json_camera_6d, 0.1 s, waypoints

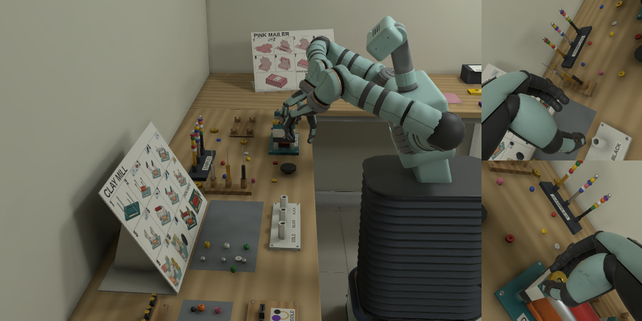R 186 -139 1824, 2 90 43, -99 8 -12, 15, tips 17 26 104, 20 51 104, 6 56 105. L 167 -63 1420, 2 90 43, 86 20 -48, 40, tips 12 -13 104, 20 -66 105, 5 -66 105. Base. Camera 783, -2 -90 -43
{"right": {"position": [0.186, -0.139, 1.824], "rotation": [0.144, 0.422, -0.895, -0.989, 0.081, -0.121], "gripper": 0.015, "thumb": [0.017, 0.026, 0.104], "index": [0.020, 0.051, 0.104], "middle": [0.006, 0.056, 0.105]}, "left": {"position": [0.167, -0.063, 1.420], "rotation": [0.517, -0.376, 0.769, 0.856, 0.203, -0.476], "gripper": 0.040, "thumb": [0.012, -0.013, 0.104], "index": [0.020, -0.066, 0.105], "middle": [0.005, -0.066, 0.105]}, "base": [0.000, 0.000, 0.000]}

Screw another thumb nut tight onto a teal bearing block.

{"right": {"position": [0.184, -0.140, 1.826], "rotation": [0.142, 0.423, -0.895, -0.990, 0.084, -0.117], "gripper": 0.000, "thumb": [0.019, 0.050, 0.093], "index": [0.018, 0.044, 0.101], "middle": [0.005, 0.041, 0.099]}, "left": {"position": [0.166, -0.064, 1.421], "rotation": [0.518, -0.373, 0.770, 0.855, 0.202, -0.478], "gripper": 0.040, "thumb": [0.013, -0.013, 0.104], "index": [0.020, -0.066, 0.105], "middle": [0.006, -0.066, 0.105]}, "base": [0.000, 0.000, 0.000]}
